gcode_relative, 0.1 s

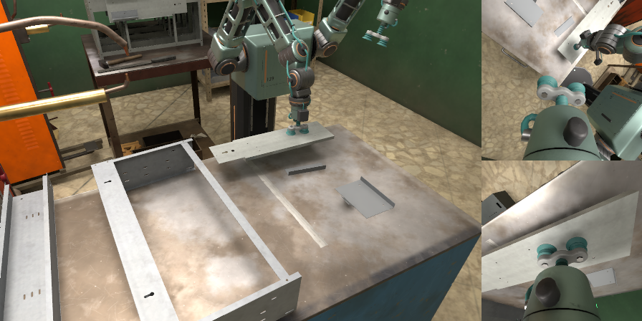R 497 -158 867, 15 -5 -99, 22 98 -1, 0. L 545 54 1161, -1 -37 -93, -89 -42 18, 40. Camera 1335 -775 1492, -73 35 -58, 43 90 0

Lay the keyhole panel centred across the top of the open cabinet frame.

T1 G91 G1 X4.8 Y-3.6 Z12.9 A-0.2 B-0.3 C0.0 S0.0
